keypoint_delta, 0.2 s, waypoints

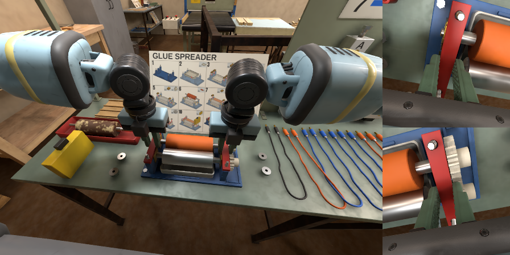R 101 334 238, 1 100 1, 99 -1 -11, 19. L -117 333 259, 0 100 0, 99 0 -10, 19. Base. Head 6 46. Camera 428, 0 72 70, 100 0 0

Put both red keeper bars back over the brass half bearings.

R500499501486500499514500497 L500501500514500497486500502 B500500500 E498500
